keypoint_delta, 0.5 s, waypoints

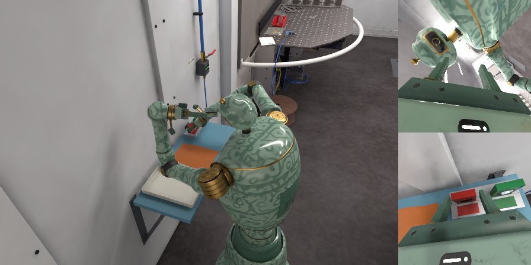R -124 1148 1507, -63 72 29, 40 -2 92, 66. L -26 738 1045, 99 10 -10, 3 59 81, 70. Base. Camera 2017, -4 62 78, 100 6 0

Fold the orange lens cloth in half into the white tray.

R503490499 L591593600450580525487619507
